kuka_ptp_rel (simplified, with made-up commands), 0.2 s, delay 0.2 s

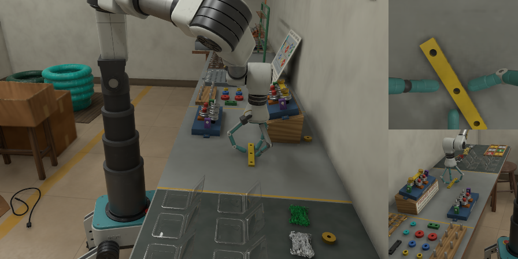R joints 82 55 -120 117 65 -60 -32, 457 -253 -10, 0 0 -100, -21 98 0, 42, tips 0 -27 167, 24 14 167, -24 14 167. Torso joints 397. Base. Camera 102 -1157 544, 15 89 -42, 99 -16 0

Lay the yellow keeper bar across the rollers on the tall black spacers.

PTP_REL {A1 -0.94, A2 -0.45, A3 -0.04, A4 -0.87, A5 -0.63, A6 0.64, A7 0.10}
GRIP(43.0)
